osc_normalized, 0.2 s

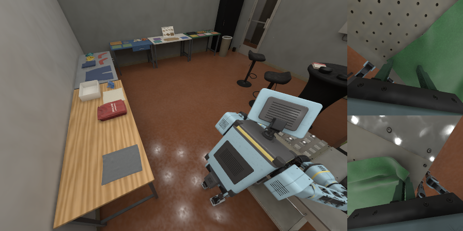R 423 -201 34, -1 0 -100, -78 -62 1, 5. L 420 43 -4, 0 0 -100, 58 -82 0, 62. Base. Camera -663 -175 1187, 28 63 -72, 91 -41 0

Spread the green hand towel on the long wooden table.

[0.000, 0.000, 0.000, 0.000, 0.000, 0.000, 1.00, 0.000, 0.000, -0.005, 0.000, 0.000, 0.000, -0.14, 0.000, 0.000, 0.000]
